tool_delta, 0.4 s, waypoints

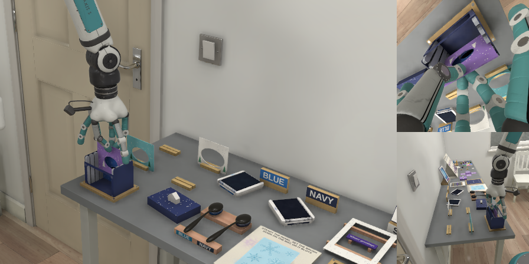R -210 646 1309, 5 100 1, 63 -4 77, 1, tips 0 -6 147, 90 -29 145, 6 7 148, -6 8 147, -89 -29 145. Camera 772, 2 41 91, 100 -4 0

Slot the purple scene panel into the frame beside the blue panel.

R501499520499501500503t500498499i500500500m500501500r500501500l500500500
